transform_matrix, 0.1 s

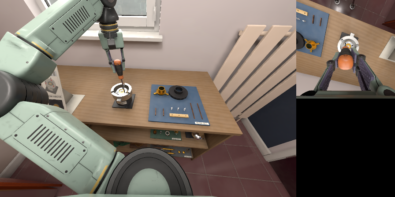R 665 149 269, 0 1 -100, -25 97 1, 31. Base. Camera 235 1 521, 67 1 -74, 1 -100 0
matrix: -0.968 -0.249 -0.004 0.665 -0.249 0.968 0.009 0.149 0.002 0.010 -1.000 0.269; gripper: 0.031
base: 0.000 0.000 0.000

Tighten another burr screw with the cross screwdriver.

matrix: -0.726 -0.688 0.000 0.665 -0.688 0.726 0.008 0.150 -0.006 0.006 -1.000 0.269; gripper: 0.021
